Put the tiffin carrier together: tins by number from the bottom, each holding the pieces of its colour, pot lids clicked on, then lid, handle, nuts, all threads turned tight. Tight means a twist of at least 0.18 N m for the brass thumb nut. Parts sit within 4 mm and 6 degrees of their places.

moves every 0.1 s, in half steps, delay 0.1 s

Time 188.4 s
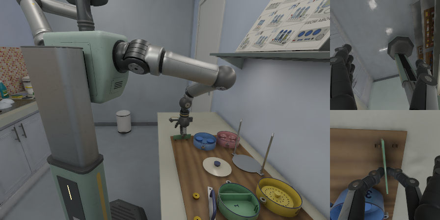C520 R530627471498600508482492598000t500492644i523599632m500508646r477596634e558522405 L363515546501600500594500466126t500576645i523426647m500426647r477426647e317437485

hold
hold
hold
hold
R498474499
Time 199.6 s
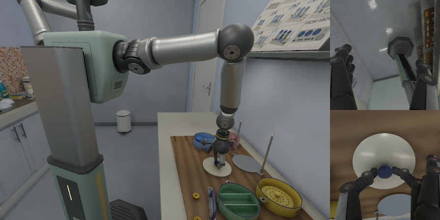C520 R567627404500600504502496600026t500477644i523585642m500521646r477587641e546491366 L364515546501600500594500466126t500576645i523426647m500426647r477426647e317437485

R480460510
R457466519
R435476533r500496502
R419486543e502506501
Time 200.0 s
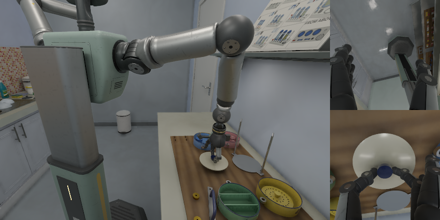C520 R558620409500600504502496600026t500477644i523585642m500521646r477581644e544487363 L364515546501600500594500466126t500576645i523426647m500426647r477426647e317437485

R415496547e508516506
R416504550
R424512556
R432516562501502503500
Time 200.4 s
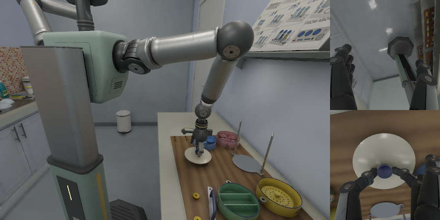C520 R542620418501600503502497600026t500477644i523585642m500521646r477578645e545490365 L364515546501600500594500466126t500576645i523426647m500426647r477426647e317437485

R448522552
R466524539500502500500
R482522518
R494520504
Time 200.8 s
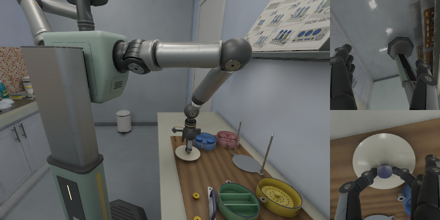C520 R532625429500600503503497600026t500477644i523585642m500521646r477578645e552499375 L364515546501600500594500466126t500576645i523426647m500426647r477426647e317437485

R497512496
R499502497
hold
hold
